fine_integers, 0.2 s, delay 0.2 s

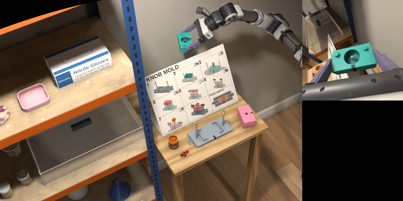R 839 35 337, 75 34 -57, 41 -91 0, 100. Base. Camera 405 1450 1611, 28 -61 -75, -94 -32 -9
83906,3486,33715,-25635,-5465,-13488,9991,0,0,0

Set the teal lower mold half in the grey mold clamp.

77127,10256,34128,-27231,-1605,-14323,8800,9,0,3
